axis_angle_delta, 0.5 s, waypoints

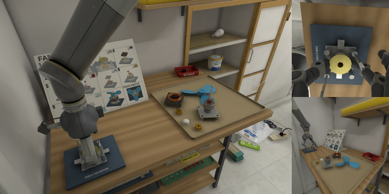R 544 491 46, 1 1 -100, 100 1 1, 45, tips 0 -35 175, 30 95 176, 0 33 178, -30 95 177. Base. Camera 117 463 488, 78 -32 -55, -41 -91 -5

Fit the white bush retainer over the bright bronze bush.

position: 0.0 0.0 -0.4; gripper: 3.0; thumb: 0.0 2.9 -1.1; index: 0.0 0.0 0.0; middle: 0.0 -4.3 -1.9; ring: 0.0 0.0 0.0
base: 0.0 0.0 0.0
